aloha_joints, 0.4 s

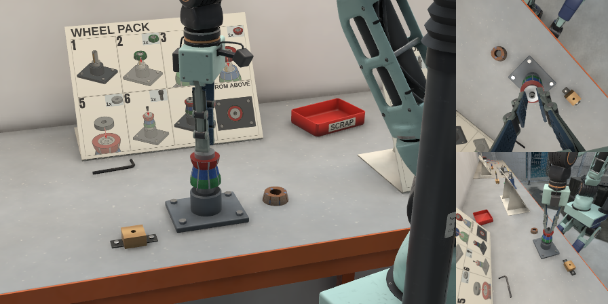R joints -43 23 -33 93 13 68 139, 498 147 162, 0 -1 -100, -74 67 -1, 23. Torso joints 306. Camera -646 710 734, 80 -43 -43, -47 -88 -1
[-0.755, 0.396, -0.581, 1.626, 0.224, 1.186, 2.430, 0.17, 0.306]

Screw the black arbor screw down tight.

[-0.686, 0.377, -0.488, 1.623, 0.183, 1.183, 2.001, 0.17, 0.306]
